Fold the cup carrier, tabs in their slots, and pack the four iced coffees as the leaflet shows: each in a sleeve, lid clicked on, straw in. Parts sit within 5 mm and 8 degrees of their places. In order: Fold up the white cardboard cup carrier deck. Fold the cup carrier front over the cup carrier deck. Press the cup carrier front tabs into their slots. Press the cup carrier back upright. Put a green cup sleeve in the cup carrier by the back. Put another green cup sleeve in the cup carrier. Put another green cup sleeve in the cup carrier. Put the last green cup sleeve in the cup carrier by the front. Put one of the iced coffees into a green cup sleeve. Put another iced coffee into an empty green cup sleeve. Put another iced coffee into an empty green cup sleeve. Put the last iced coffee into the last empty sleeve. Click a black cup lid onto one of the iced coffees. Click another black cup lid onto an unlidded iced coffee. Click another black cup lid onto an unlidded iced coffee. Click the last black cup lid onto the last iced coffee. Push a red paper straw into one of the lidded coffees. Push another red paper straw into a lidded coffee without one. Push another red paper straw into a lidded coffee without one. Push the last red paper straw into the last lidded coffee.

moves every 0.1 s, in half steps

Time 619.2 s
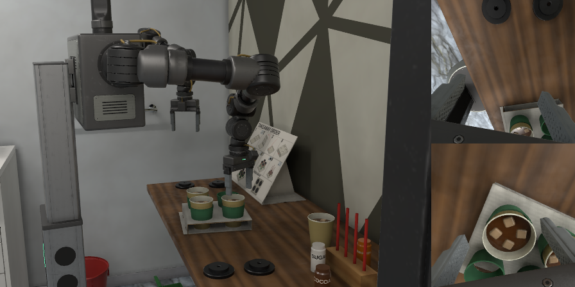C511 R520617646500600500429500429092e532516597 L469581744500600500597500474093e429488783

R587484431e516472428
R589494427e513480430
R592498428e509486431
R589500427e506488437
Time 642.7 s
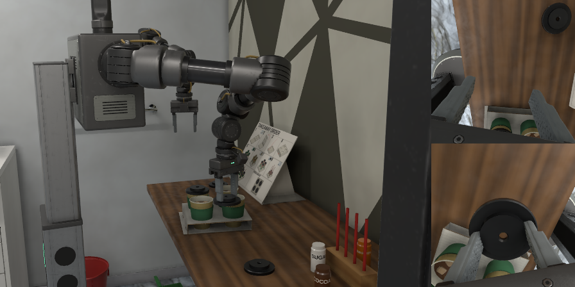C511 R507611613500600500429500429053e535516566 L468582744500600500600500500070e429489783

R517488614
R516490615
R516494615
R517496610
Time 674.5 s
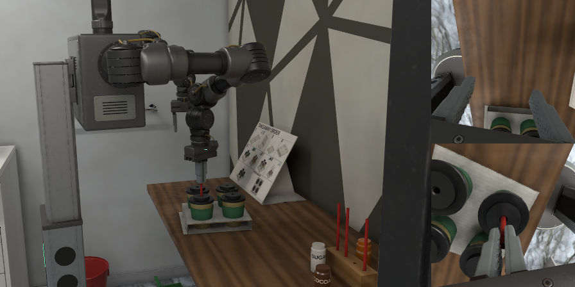C511 R486609647500600500430500429006e527508615 L469581744500600500600500500070e429490783

hold
hold
hold
R500486500
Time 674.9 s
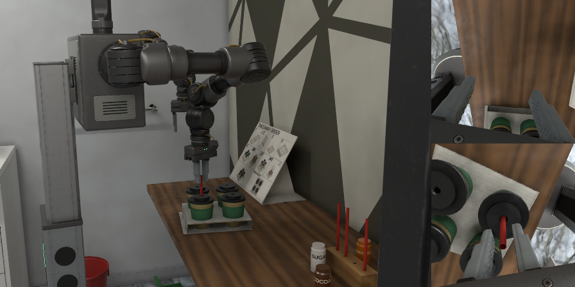C511 R486609647500600500430500429024e527508615 L469581744500600500600500500070e429490783

R500462500
R504442495
R513438487e507438477
R534448472e513444454
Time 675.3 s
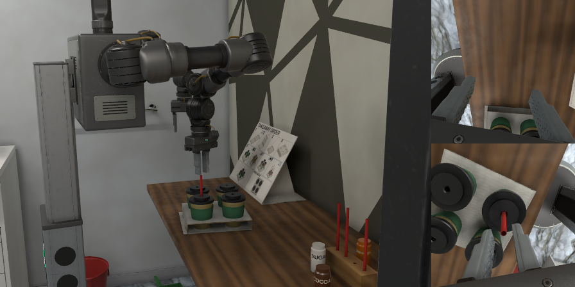C511 R487599646500600500430500429024e527499613 L469582744500600500600500500070e429490783

R559462451
R579478434500500500506
R588490426
R588496426
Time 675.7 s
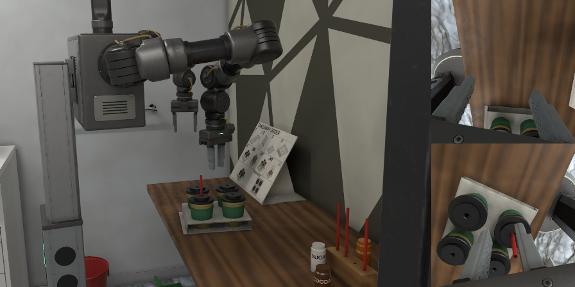C511 R499594637500600500430500429030e533493593 L469582744500600500600500500070e429490783

R588498426
R586498427e505492391
R586500427e498490400
R586500427
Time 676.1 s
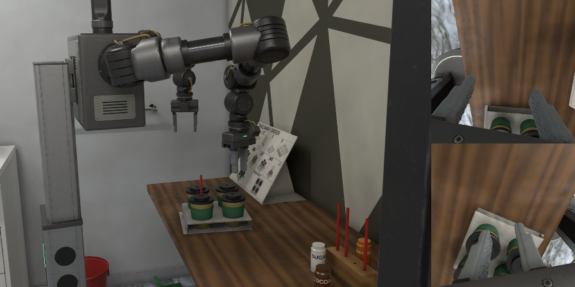C511 R517593621500600500430500429030e534492570 L469581744500600500600500500070e429490783

R588500426
R588500426
R590500425
R586500427
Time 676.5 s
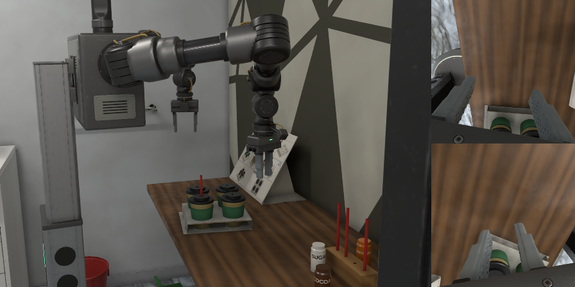C511 R537593604500600500430500429030e532492553 L469581744500600500600500500070e429490783

R587500429e485514443
R587500429
R588500426498502501500
R586498427
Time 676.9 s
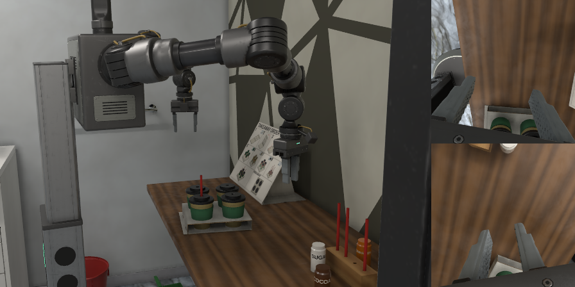C511 R555593590499600500429500429030e529494543 L469581744500600500600500500070e429490783

R588500426
R589500427e499520491
R587500429e503520501
R577500435
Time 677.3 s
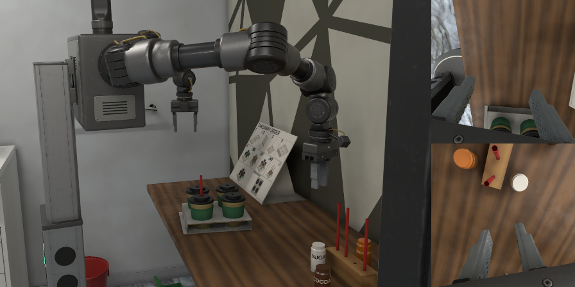C511 R573593575499600500429499430030e529497542 L469581744500600500600500500070e429490783

R564500448
R539500468
R518500487
hold
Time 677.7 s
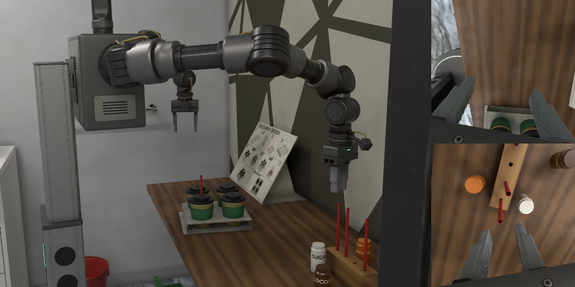C511 R582594567499600500429499430030e530499545 L469582744500600500600500500070e429490783

hold
hold
R503522501502500499500
R507544503
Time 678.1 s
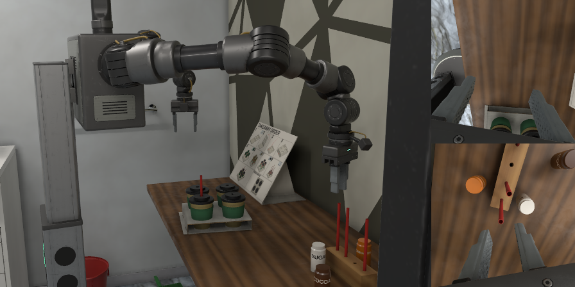C511 R582595567500600500429500429030e530500545 L469581744500600500600500500070e429490783

R504556502
R504552502
R500548500499500498500
R500540500
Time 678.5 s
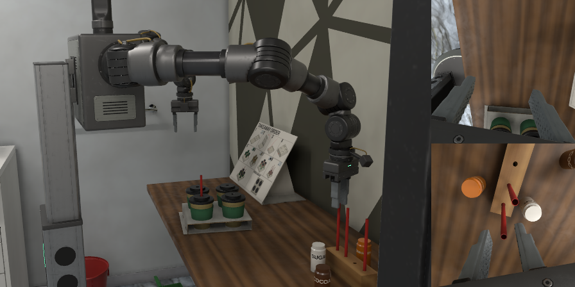C511 R583606567500600500429500429030e532507548 L469582744500600500600500500070e429490783

R498524501
hold
hold
R499500498500500500470
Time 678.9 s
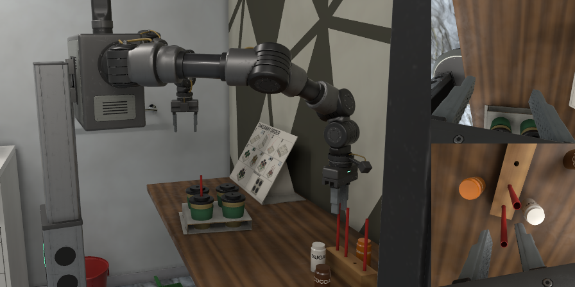C511 R583609568500600500429500429030e532509548 L469581744500600500600500500070e429490783

hold
hold
hold
hold
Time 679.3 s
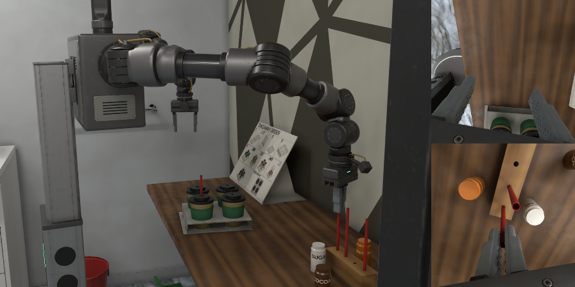C511 R583609567500600500429500429006e532509548 L469581744500600500600500500070e429490783

hold
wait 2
R500472500
R500440500
R499408503
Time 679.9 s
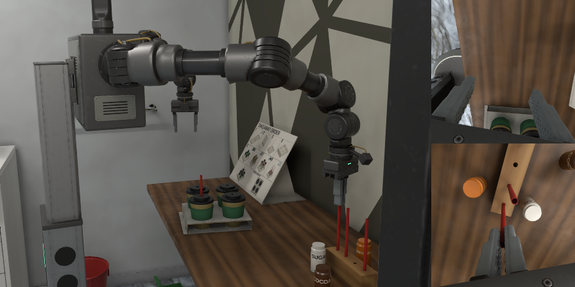C511 R583601567500600500429500429006e531505546 L469581744500600500600500500070e429490783

R494396506
R479396523
R459412544
R443436564
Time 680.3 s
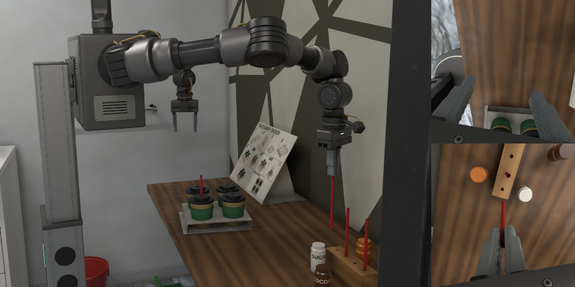C511 R578582573501600500429501429006e529494542 L469581744500600500600500500070e429490783

R434452579
R426468589e499476510
R424476593e501470521
R422484594e504466533
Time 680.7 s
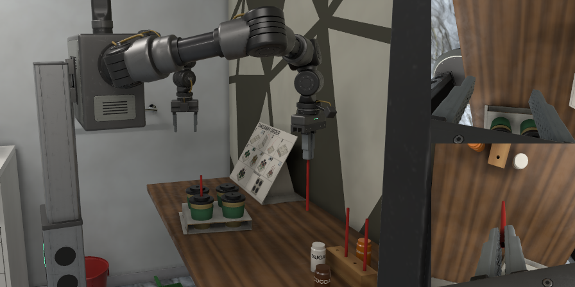C511 R565576589501600500429501429006e528488544 L469581744500600500600500500070e429490783

R422488594e508474542
R419494593e510482550
R421498592
R424498593
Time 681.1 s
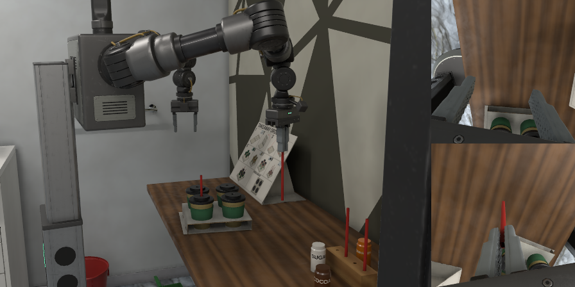C511 R547574610501600500429500429006e530483554 L469581744500600500600500500070e429490783

R424500593
R424500593e510494576
R423500591e501476589
R421500592e497474596
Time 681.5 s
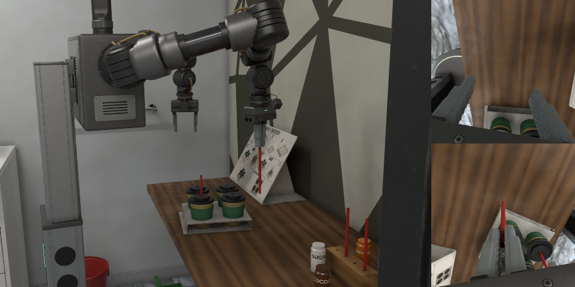C511 R534574626501600500429500429006e532482570 L469581744500600500600500500070e429490783

R423500591e496486595
R423502591e494500596
R428506585e490504596
R442516569e491512579
